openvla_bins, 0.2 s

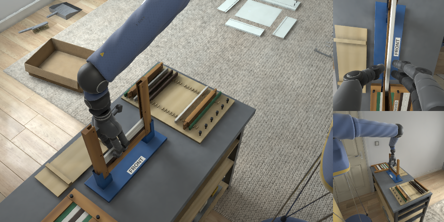R -191 132 1244, 8 66 75, 81 40 -44, 16, tips 0 -20 176, 15 19 178, -15 18 178. Base. Camera 1189, -2 -65 -76

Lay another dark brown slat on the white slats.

128 125 125 128 128 128 30 128 128 128 128 128 128 128 128 128 128 128 128
